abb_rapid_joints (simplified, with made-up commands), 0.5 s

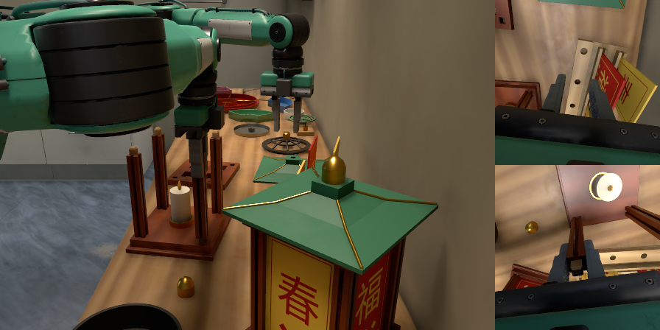R joints 96 12 -94 100 -85 86 -82, 503 60 179, 0 0 -100, 18 98 0, 21. L joints 95 43 -93 83 93 -89 -67, 681 287 190, 1 0 -100, 96 -29 1, 34. Torso joints 597. Base. Camera 582 -688 472, 1 93 -36, 100 -1 0
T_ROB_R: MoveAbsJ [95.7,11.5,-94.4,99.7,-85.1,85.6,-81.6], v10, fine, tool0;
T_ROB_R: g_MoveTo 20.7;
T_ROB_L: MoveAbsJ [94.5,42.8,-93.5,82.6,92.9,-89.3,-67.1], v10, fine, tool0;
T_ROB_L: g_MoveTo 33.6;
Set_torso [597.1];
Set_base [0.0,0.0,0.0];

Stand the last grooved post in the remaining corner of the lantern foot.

T_ROB_R: MoveAbsJ [95.0,11.5,-95.0,99.7,-86.0,84.9,-81.6], v20, fine, tool0;
T_ROB_R: g_MoveTo 12.6;
Set_base [-0.1,0.0,0.0];
